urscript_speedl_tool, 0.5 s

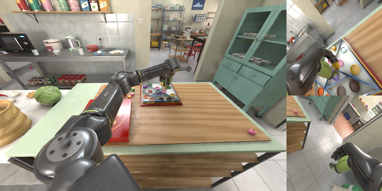R 504 247 -217, 0 100 0, 87 0 50, 15, tips 15 32 125, 21 62 125, 4 62 125, -12 62 122, -27 64 109. L 170 383 616, -1 100 0, 2 0 -100, 23, tips 14 -27 124, 24 -64 125, 6 -65 126, -10 -41 60, -22 -40 55. Base. Head 46 37. Camera 476, 0 60 80, 100 0 0

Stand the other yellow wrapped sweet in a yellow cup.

speedl(in_tool([-0.002, 0.002, 0.001, 0.00, 0.00, 0.00]), a=5) # right
rq_move(216) # right
set_thumb([0.000, 0.000, 0.000]) # right
set_index([0.000, 0.000, 0.000]) # right
set_middle([0.000, 0.000, 0.000]) # right
set_ring([0.000, 0.000, 0.000]) # right
set_little([0.000, 0.000, 0.000]) # right
speedl(in_tool([0.100, 0.051, -0.001, 0.00, 0.00, -0.01]), a=5) # left
rq_move(234) # left
set_thumb([0.001, 0.003, 0.001]) # left
set_index([0.000, 0.000, 0.000]) # left
set_middle([0.000, 0.000, 0.000]) # left
set_ring([0.000, 0.000, 0.004]) # left
set_little([0.000, 0.000, 0.000]) # left
set_base([0.000, 0.000, 0.000])
set_head([0.00, 0.00])
